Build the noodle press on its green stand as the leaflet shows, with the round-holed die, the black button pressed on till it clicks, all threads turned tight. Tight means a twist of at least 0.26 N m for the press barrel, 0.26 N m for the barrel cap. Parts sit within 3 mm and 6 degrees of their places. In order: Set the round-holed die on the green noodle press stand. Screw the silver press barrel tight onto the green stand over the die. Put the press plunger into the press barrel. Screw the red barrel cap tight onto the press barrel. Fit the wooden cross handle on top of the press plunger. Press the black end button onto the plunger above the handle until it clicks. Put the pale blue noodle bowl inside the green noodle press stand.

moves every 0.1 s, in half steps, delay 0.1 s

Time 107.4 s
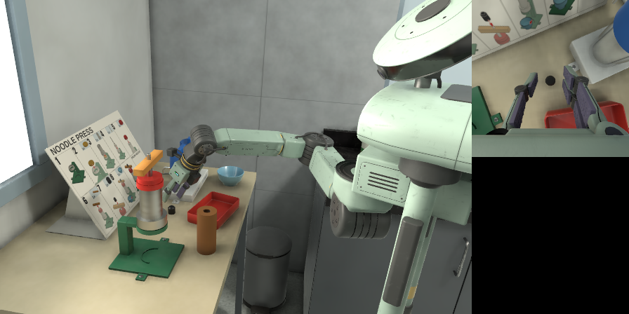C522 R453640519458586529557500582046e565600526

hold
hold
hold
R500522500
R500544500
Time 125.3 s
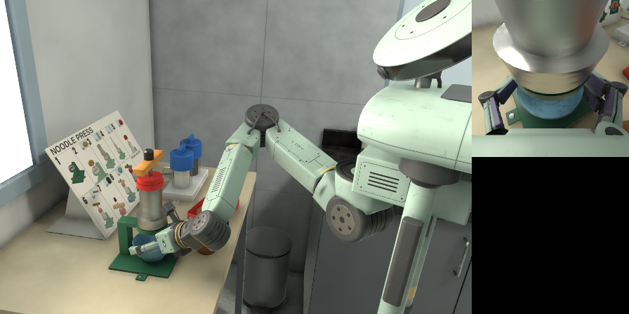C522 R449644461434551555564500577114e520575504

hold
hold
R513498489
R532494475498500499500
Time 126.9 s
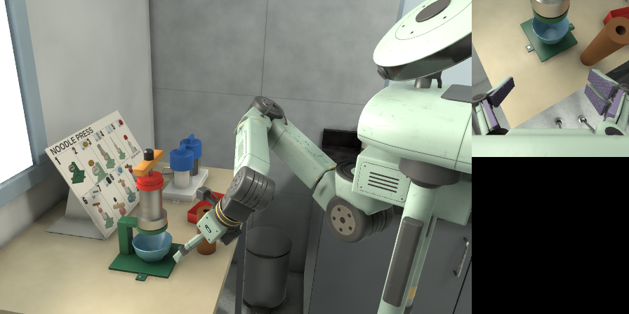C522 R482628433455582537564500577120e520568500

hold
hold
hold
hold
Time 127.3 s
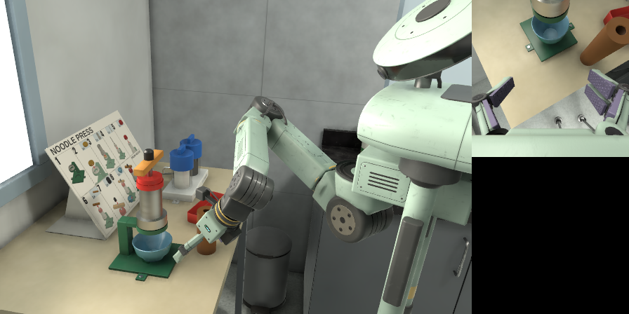C522 R482628433456582537564500577120e520568500

hold
hold
hold
hold
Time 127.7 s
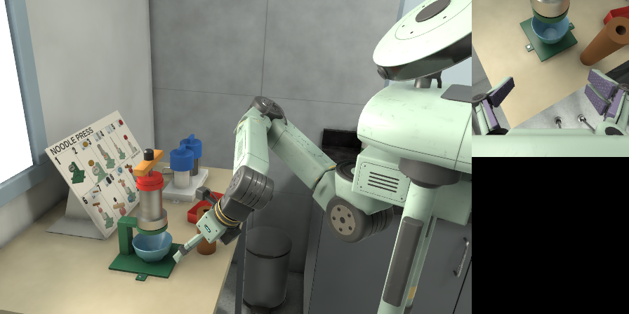C522 R482628433456582537564500577120e520568500

done
